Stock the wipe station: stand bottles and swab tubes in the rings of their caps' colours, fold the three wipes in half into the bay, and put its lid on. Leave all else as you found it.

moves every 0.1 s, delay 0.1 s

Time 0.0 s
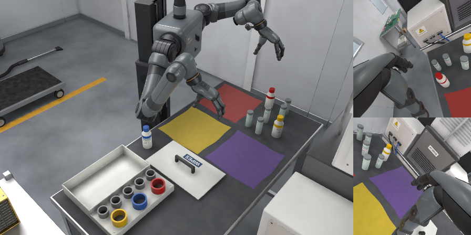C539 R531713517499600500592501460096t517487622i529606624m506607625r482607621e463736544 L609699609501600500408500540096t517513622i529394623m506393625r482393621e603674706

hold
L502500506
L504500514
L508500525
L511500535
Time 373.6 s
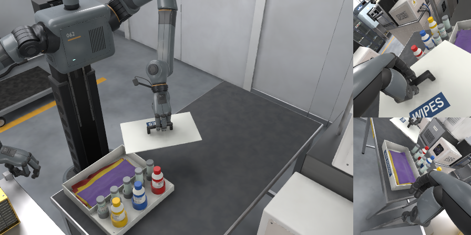C539 R366724439498600500600502506045t517516623i526577624m506578624r487540567e293675507 L480716494500600500472500596007t517465623i525441624m506441624r487458557e484604579

L477497498500486499500e482492486
L474499496500487499500e482495484
L473500494500487499500e484499484
L472501492500487500500e488504484
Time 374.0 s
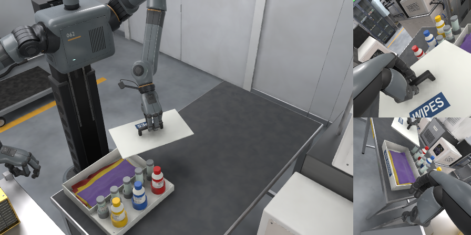C539 R366724439498600500600502506045t517516623i526577624m506578624r487540567e293675507 L470715492501600500453500588007t517465623i525441624m506441624r487458557e477602573

L473501491500487500500e493509485
L474501490500487500500e494512484
L474501490500487499500e492513483
L475501489500487499500
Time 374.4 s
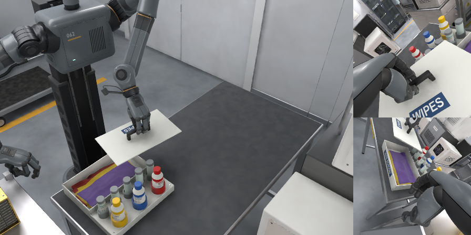C539 R366724439498600500600502506045t517516623i526577624m506578624r487540567e293675507 L458716488501600501436500577007t517465623i525441624m506441624r487458557e473606565

L475502487500488500500
L473503483500492500500
L472505480
L472507477e478515480
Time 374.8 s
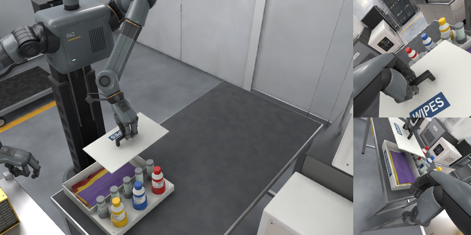C539 R366724439498600500600502506045t517516623i526577624m506578624r487540567e293675507 L447718481501600501427500569007t517465623i525441624m506441624r487458557e465611557

L473508474e483521481
L475510474499499500500e490529482
L476512474
L480513478
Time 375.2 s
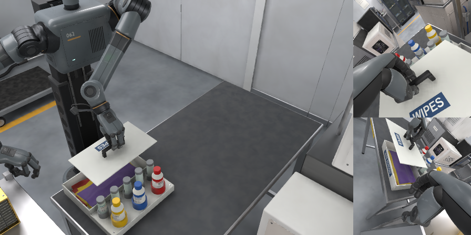C539 R366724439498600500600502506045t517516623i526577624m506578624r487540567e293675507 L437722471501600501427500568007t517465623i525441624m506441624r487458557e460619551

L484513481
L488511486
L493508491
L497504496
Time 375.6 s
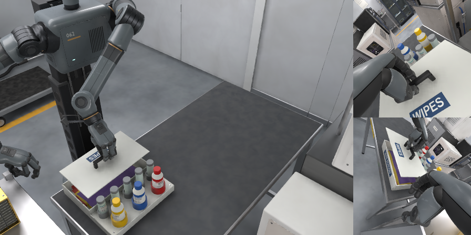C539 R366724439498600500600502506045t517516623i526577624m506578624r487540567e293675507 L430728463501600501427500568007t517465623i525441624m506441624r487458557e454629545

hold
hold
hold
hold
hold
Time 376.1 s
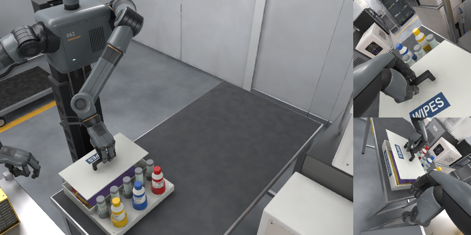C539 R366724439498600500600502506045t517516623i526577624m506578624r487540567e293675507 L430729462501600500427500568007t517465623i525441624m506441624r487458557e453631545

L501501500t508463480i498522490m500521489r500499499
L501503499499500499500
L500505499498501499500
L500507498498501499500
L500508498498501499500e503511499
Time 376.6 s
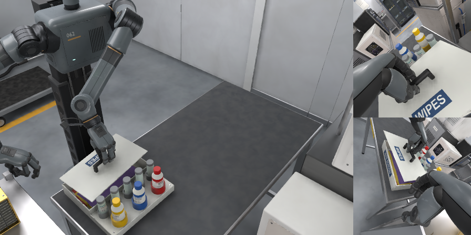C539 R366724439498600500600502506045t517516623i526577624m506578624r487540567e293675507 L430730462502600499427502569007t519465623i525441625m506443624r486457556e452632544

L500509498497501499500e505514499
L500509499498500499500t504462479m500518489e504514499
L501509499e503514499
L500508500e505514500
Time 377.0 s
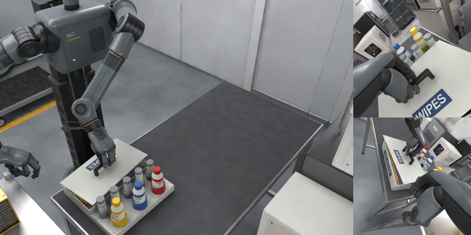C539 R366724439498600500600502506045t517516623i526577624m506578624r487540567e293675507 L431734461503600496428505569007t519465623i525441625m506443624r486457556e454638544

L499507500e503511500
L500505500e503510500
L501503500e505509501
hold
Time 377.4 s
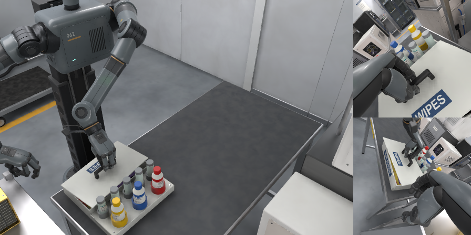C539 R366724439498600500600502506045t517516623i526577624m506578624r487540567e293675507 L431738461504600496428505569007t518465623i525441625m506443624r486457556e456644544

hold
hold
hold
hold
L500500501500501500500
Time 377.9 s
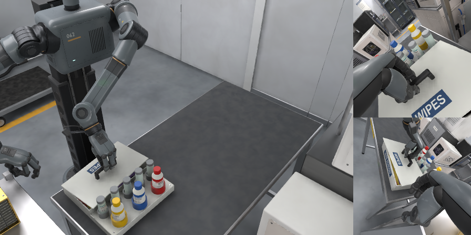C539 R366724439498600500600502506045t517516623i526577624m506578624r487540567e293676507 L431738460504600496428505569007t518465623i525441625m506443624r486457556e456644544

L500500501500502500500
L500500500500504501500t504462480
L500500500500504501500
L501501501500504500500
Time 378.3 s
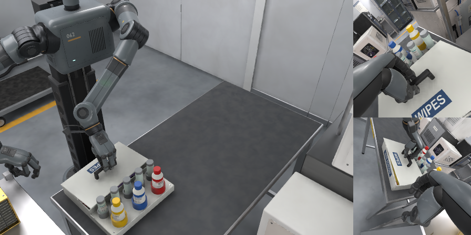C539 R366724439498600500600502506045t517516623i526577624m506578624r487540567e293676507 L431738460503600496431505572007t518465623i525441625m506443624r486457556e457644544

L501501501500504500500
L501500501500504500500
hold
L500499500
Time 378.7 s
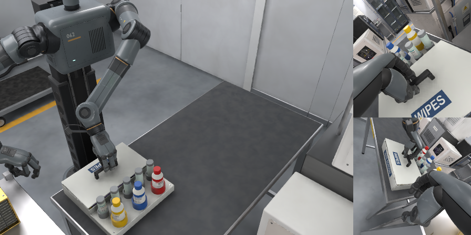C539 R366724439498600500600502506045t517516623i526577624m506578624r487540567e293676507 L431739461503600496435505576007t518465623i525441625m506443624r486457556e458644545

hold
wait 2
L499500500
L499500500500499500500
L500500500
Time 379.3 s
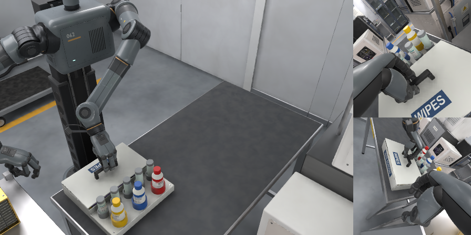C539 R366724439498600500600502506045t517516623i526577624m506578624r487540567e293676507 L431739460503600496435505576007t518465623i525441625m506443624r486457556e458644545

hold
L500500500
L500501500
hold
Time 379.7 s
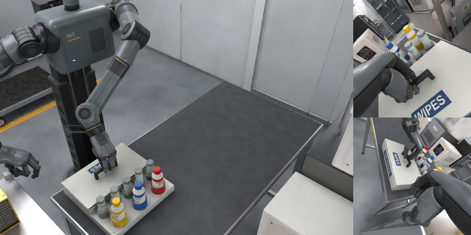C539 R366724439498600500600502506045t517516623i526577624m506578624r487540567e293676507 L431740460503600496434505575007t518465623i525441625m506443624r486457556e458644545

L500500500t503462480
L500501501
L500501501
L500501500
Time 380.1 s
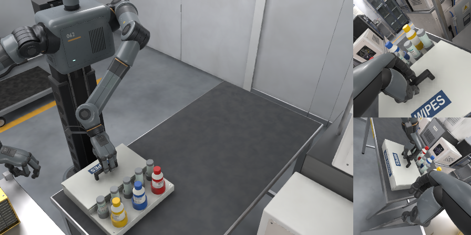C539 R366724439498600500600502506045t517516623i526577624m506578624r487540567e293676507 L431741460503600496434505575007t517465623i525441625m506443624r486457556e458645545

L500501500
hold
L500501501
hold
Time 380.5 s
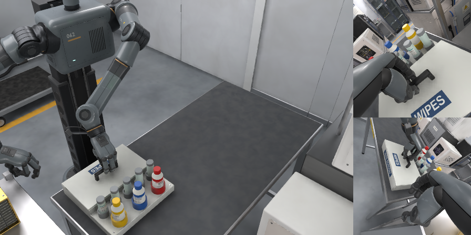C539 R366724439498600500600502506045t517516623i526577624m506578624r487540567e293676507 L431741460503600496434505575007t517465623i525441625m506443624r486457556e458646545

L499501501
L499502500
L500499500
hold
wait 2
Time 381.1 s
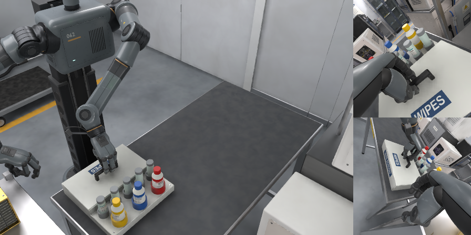C539 R366724439498600500600502506045t517516623i526577624m506578624r487540567e293676507 L431741460503600496434505575007t517465623i525441625m506443624r486457556e458646545

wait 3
L499502501
L499505501
L499507501
L499510501
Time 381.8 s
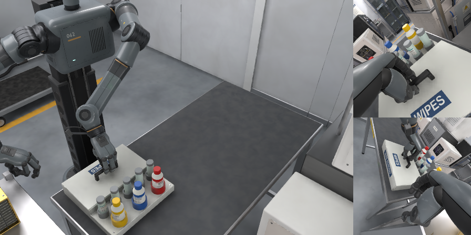C539 R366724439498600500600502506045t517516623i526577624m506578624r487540567e293676507 L431741460503600495434505575007t517465623i525441625m506443624r486457556e458646545

L499512501
L499513501t506462479i498521491
L500514501
L499513500
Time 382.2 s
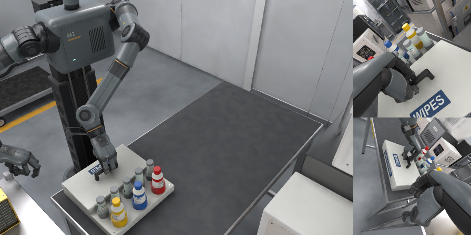C539 R366724439498600500600502506045t517516623i526577624m506578624r487540567e293676507 L431745461502600496434505575000t518454619i524445623m506452619r486457556e457649544

L501504499t504474486i498520491m500509496
L501503500
L501506499t504473485
L501509500t504472484i498520491m500509495
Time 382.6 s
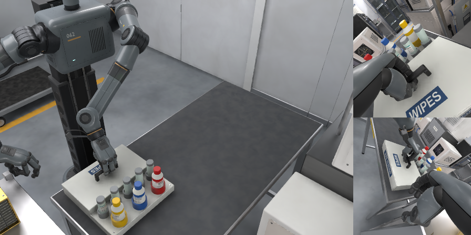C539 R366724440498600500600502506045t517516623i526577624m506578624r487540567e293676507 L431745460503600495434506575000t518455620i524446623m506454619r486457556e457649544

L501511500
L501513500t504471484i499518492
Lt505469482m500509494
L500514501
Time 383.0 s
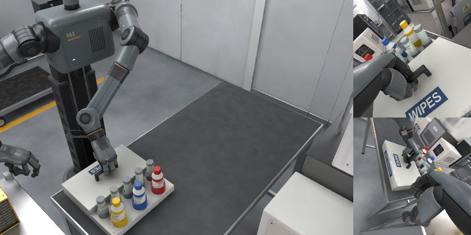C539 R365724440499600500600501506045t517516623i526577624m506578624r487540567e293676507 L431746460503600494434507575000t517456620i524447623m506455619r486457556e457650544

hold
hold
L500515500
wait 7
Le501513501
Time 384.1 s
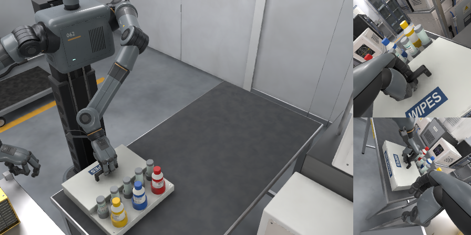C539 R365724440499600500600501506045t517516623i526577624m506578624r487540567e293676507 L431746460503600494434507575000t517456620i524447623m506455619r486457556e457651544

L500516500
L500517500e501515502
Le501515502
hold
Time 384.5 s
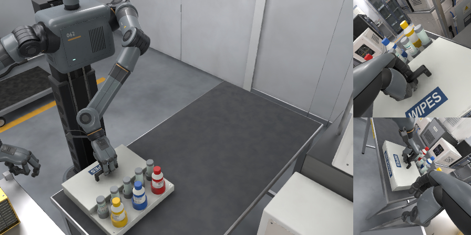C539 R365724440498600500600502506045t517516623i526577624m506578624r487540567e293675507 L431746460503600493434507574000t517456620i524447623m506455619r486457556e458653545

hold
hold
hold
L500515500
L500513500e501509502
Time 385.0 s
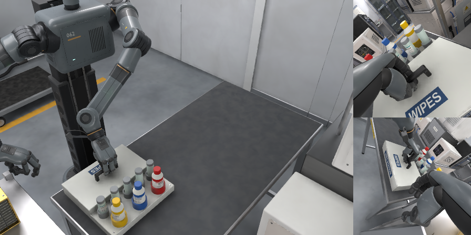C539 R365724440499600500600501506045t517516623i526577624m506578624r487540567e293676507 L431746460503600494434507574000t517456620i524447623m506455619r486457556e459654545

L500511500e502511502
L500509500e502510502
L500507500e502507502
L500505500
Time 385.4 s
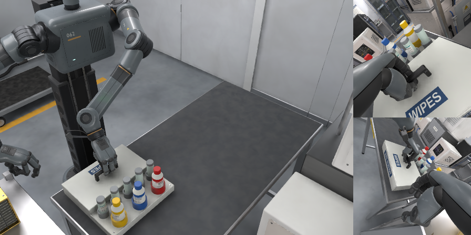C539 R366724440498600500600502506045t517516623i526577624m506578624r487540567e293675507 L431746460503600494434506575000t517456620i524447623m506455619r486457556e460655546

hold
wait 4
L500504500
L500502500
L500501500
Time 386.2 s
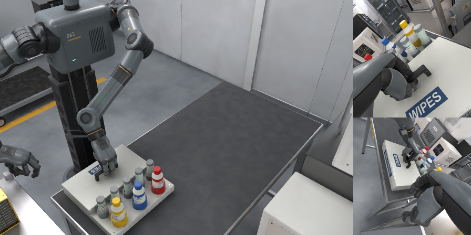C539 R366724439498600500600502506045t517516623i526577624m506578624r487540567e293676507 L431746460503600495434506575000t517455620i524447623m506455619r486457556e461656546

L500500500
L500499500
L500498500
hold
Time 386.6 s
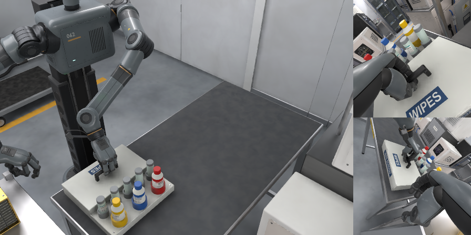C539 R366724439498600500600502506045t517516623i526577624m506578624r487540567e293676507 L431746460503600496434505575000t517455620i524446623m506455619r486457556e461656546

hold
L500499500i498519491
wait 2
L500499501
L500500502500500500500
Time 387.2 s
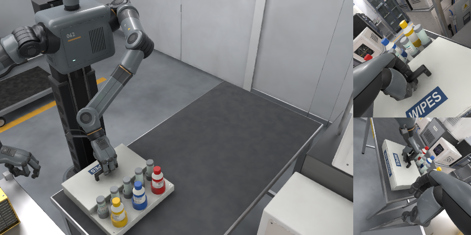C539 R366724439498600500600502506045t517516623i526577624m506578624r487540567e293676507 L431745460503600496434505575000t517455620i524446623m506455619r486457556e461655546

L501501502
L501503501
L500504501
L500504501
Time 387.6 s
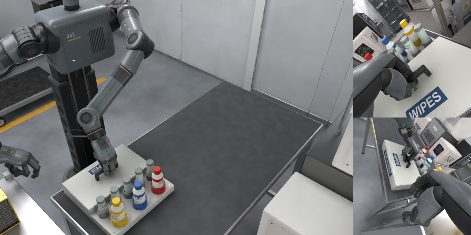C539 R366724439498600500600502506045t517516623i526577624m506578624r487540567e293676507 L431746461503600495433505574000t517455620i524446623m506455619r486457556e461656546

L500506501
L500508501
L501510502
L501511502
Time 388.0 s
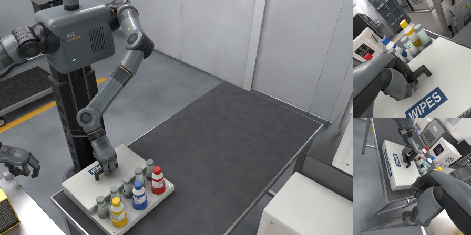C539 R365724440498600500600502506045t517516623i526577624m506578624r487540567e293675507 L431746461503600494434506574000t517455620i524447623m506455619r486457556e461656546

L501513502
L501515502
L501517503
L501518503
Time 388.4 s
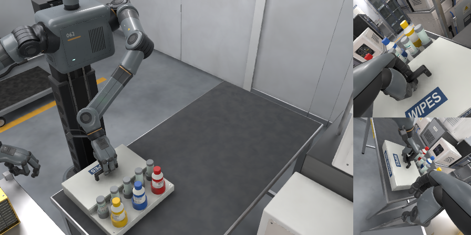C539 R365724440499600500600501506045t517516623i526577624m506578624r487540567e293676507 L431746461503600493434507574000t517455620i524447623m506455619r486457556e461657546

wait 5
L501516502
L501513502
L501510502
L501507501503500500500
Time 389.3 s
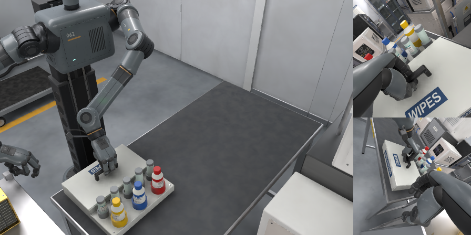C539 R365724440498600500600501506045t517516623i526577624m506578624r487540567e293676507 L431746461503600494434507574000t517455620i524447623m506455619r486457556e462657546

L501504501
L501502501502499500500t504476487i499514494m500507496e497496499
L501501500t501492497i500505499m500503499
Lt500501500i500500499m500500499
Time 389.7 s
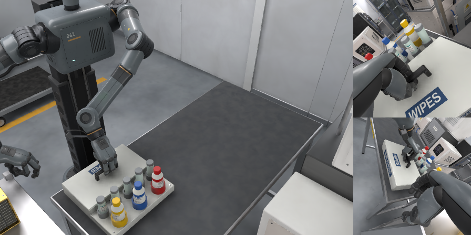C539 R366724439498600500600502506045t517516623i526577624m506578624r487540567e293676507 L431746461503600495433506574000t517456620i524447623m506454620r486457556e461656546

L500500501t500501500i500499500m500499500
L500499501t500499499i500501499m500501499
L500498500t499500500i500501500m500500499
L500497500t499503500i500497500m500497500
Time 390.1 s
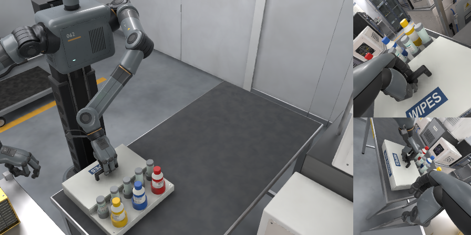C539 R366724439498600501600502506045t517516623i526577624m506578624r487540567e293675507 L431745461503600496433505574000t518458621i524445623m506453620r486457556e461655546

L500497500t499511502i501488501m500483503r500502504
Lt499519503i502479501m500478504r500503506
Lt499522502i502480501m500475503r500502507
Li501490501r500501506
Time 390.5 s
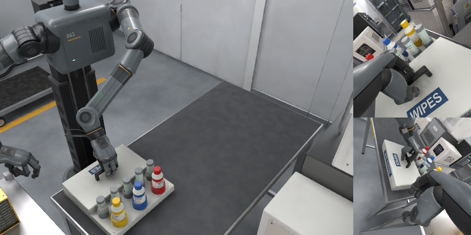C539 R366724439498600500600502506045t517516623i526577624m506578624r487540567e293675507 L431745461503600496433505574023t517472623i526429624m506434623r487460561e461655546

L500500500m500492501r500500504
hold
Lr500500501
Lt500501500r500500501
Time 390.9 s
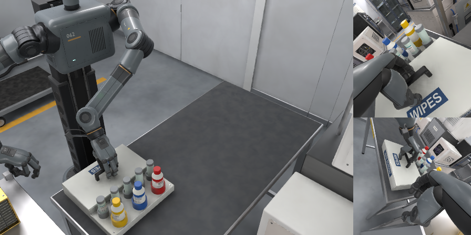C539 R366724439498600500600502506045t517516623i526577624m506578624r487540567e293675507 L431745461503600496433505574044t516483623i526423625m506423625r487460566e461655546

L500498500t500502501i500498500m500498500
L500490501
L501481502
L503471506
Re500501500 L506465513t501502500i500499500m500499500e519472508
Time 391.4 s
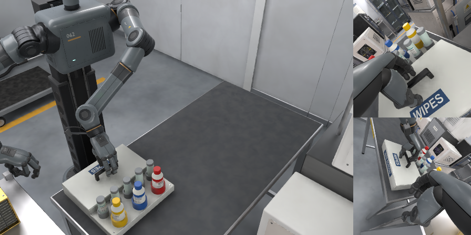C539 R366724439498600501600502506045t517516623i526577624m506578624r487540567e293675507 L431739461503600496433505574048t516485624i526421625m506421625r487460567e464650547

L510465525501502501500e526467513
L514471536501504501500i500498500m500498500
L517477542501505501500t500502500
L519482545502504500500t500502500i500498500m500498500
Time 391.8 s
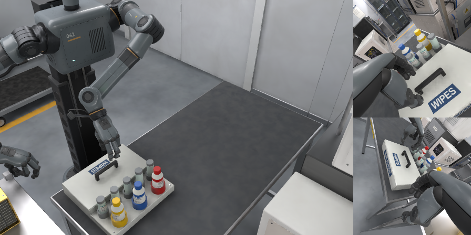C539 R366724439498600501600501506045t517516623i526577624m506578624r487540567e293676507 L435726471502600496435505576050t517487624i527420625m506420625r487460567e474640552

L519484546502504500500t500502500i500498500e531477531
L518485546502504501500t500502500i500498500m500498500e527476533
L517485545502504501500i500498500m500498500
L517485544502504500500t500502500i500498500m500498500
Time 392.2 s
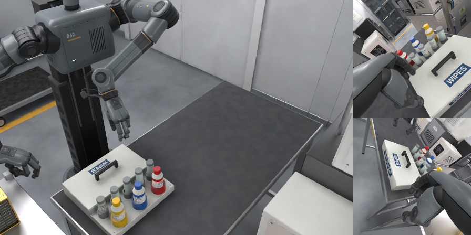C539 R366724439498600501600502506045t517516623i526577624m506578624r487540567e293676507 L442719490501600497440503580055t517489624i527418625m506418625r487460567e488630566

L516486541502503500500
L514488536501503501500t500502500i500499500m500499500e515485535
L511491527501502500500i500499500m500499500e511489528
L507494518501501500500e508494520
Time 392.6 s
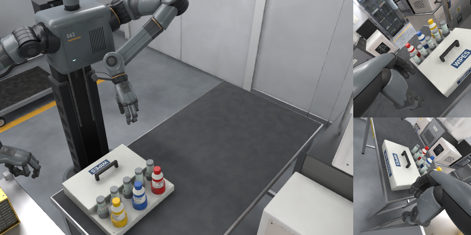C539 R366724439498600500600502506045t517516623i526577624m506578624r487540567e293676507 L449713508501600498444502583058t517491624i527416625m506416624r487460567e497623582

L504497509
hold
L500501500501500500500
hold
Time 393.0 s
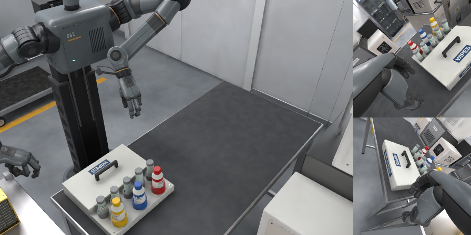C539 R366724439498600500600502506045t517516623i526577624m506578624r487540567e293676507 L451711513501600499445501583060t517491624i527415625m506415624r487460567e498622587

hold
hold
hold
hold
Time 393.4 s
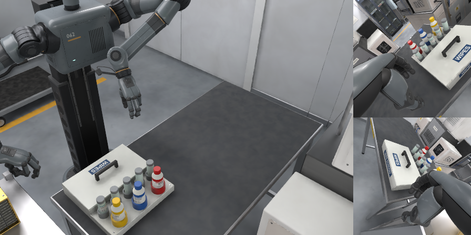C539 R366724439498600500600502506045t517516623i526577624m506578624r487540567e293676507 L451711513501600499445501583060t517491624i527415625m506415624r487460567e498622587

hold
hold
hold
hold
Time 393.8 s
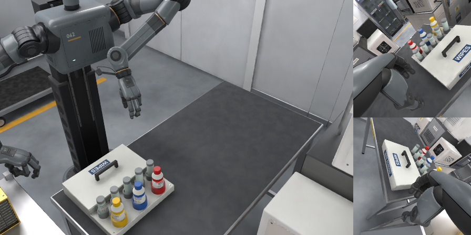C539 R366724439498600500600502506045t517516623i526577624m506578624r487540567e293676507 L451711513501600499445501583060t517491624i527415625m506415624r487460567e498622587

done
